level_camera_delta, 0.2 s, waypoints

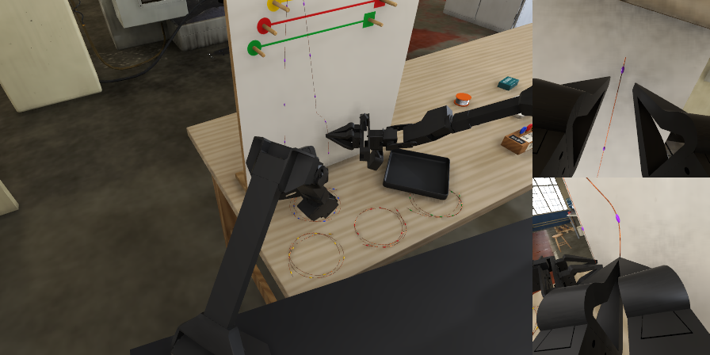R 146 568 780, -97 11 19, 18 -11 98, 0. L 19 630 730, -44 18 88, -90 -2 -44, 28. Camera 1476, -3 67 74, 100 5 0

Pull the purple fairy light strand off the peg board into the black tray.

R501500500500500500500 L502500500501500500472
